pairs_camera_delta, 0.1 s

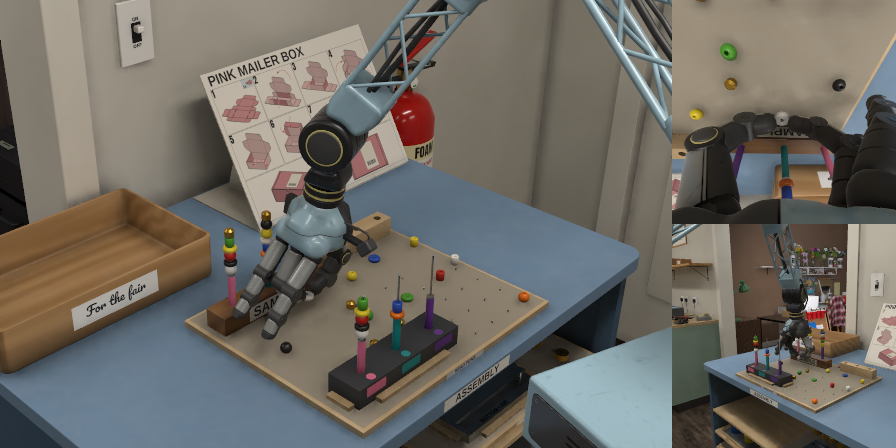R -47 110 1569, -16 84 52, -65 31 -69, 13, tips 0 -22 158, 30 111 168, 0 15 160, -30 111 168. Camera 919, 1 -87 -49

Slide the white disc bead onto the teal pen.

position x=+26 y=-25 z=-41 rotation rx=-0.2 ry=+13.1 rz=+7.3 grip=-13 thumb thumb_x=+0 thumb_y=+3 thumb_z=-1 index index_x=+0 index_y=-1 index_z=+0 middle middle_x=+0 middle_y=-3 middle_z=-1 ring ring_x=+0 ring_y=+5 ring_z=-4
